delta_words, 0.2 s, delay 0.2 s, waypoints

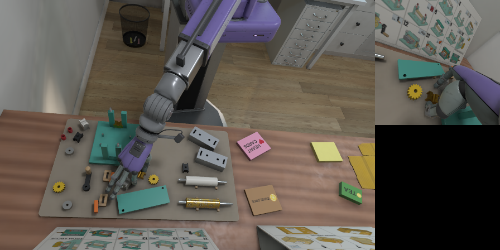R -23 741 321, 2 100 -7, -51 -5 -86, 77, tips 20 19 122, 21 71 123, 4 150 97, -18 141 93, -17 29 64. Base. Camera 766, 14 81 58, 98 -18 0

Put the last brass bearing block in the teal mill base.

R right 1 up 19 away 1 tipaway 0 close 1t501500500i500500500m500500500r500500501l500500500 B500500500
